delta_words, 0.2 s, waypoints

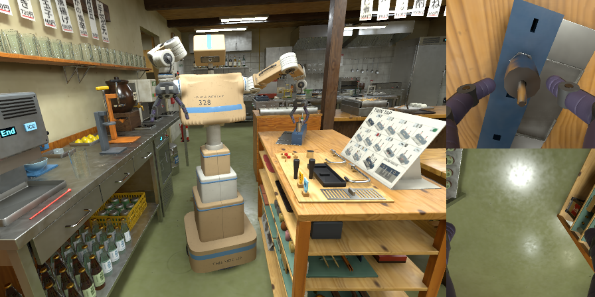R -234 156 965, 0 100 0, 97 0 25, 126, tips 0 -74 146, 0 74 147. L 495 299 1492, 0 100 -1, -100 0 7, 50, tips 0 34 146, 0 -33 146. Base. Camera 1296, -1 30 95, 100 4 0

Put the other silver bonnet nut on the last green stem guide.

R left 1 away 1 tipaway 0 L left 5 up 55 near 34 ccw 1 open 4t500502500i500498500
